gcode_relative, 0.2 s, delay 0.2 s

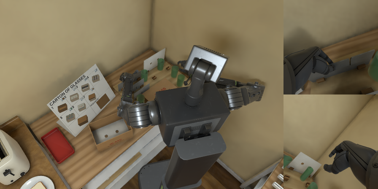R 515 -149 1167, 69 19 -70, 68 18 71, 15, tips 13 20 104, 13 59 105, 5 36 62, -8 34 56, -18 33 50. L 668 178 941, 22 -34 -92, -81 -59 2, 0, tips 13 -33 104, 14 -43 105, 5 -37 57, -8 -34 51, -18 -33 46. Base. Camera -378 305 2173, 58 -13 -81, -21 -98 0

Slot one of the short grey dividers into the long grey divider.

T1 G91 G1 X0.6 Y7.5 Z-4.9 A-0.4 B1.2 C0.0 S9.3
T1 M100 (thumb) 0.0 5.1 -1.0
T1 M100 (index) 0.6 -6.9 -1.9
T1 M100 (middle) 0.0 -0.1 -1.1
T1 M100 (ring) 0.0 0.0 -1.1
T1 M100 (little) 0.4 0.0 -1.0
T2 G91 G1 X0.2 Y-0.4 Z3.1
T2 M100 (thumb) 0.4 1.0 0.3
T2 M100 (middle) 0.0 -0.1 -1.5
T2 M100 (ring) 0.1 -0.9 -1.6
T2 M100 (little) -0.4 -0.9 -1.6
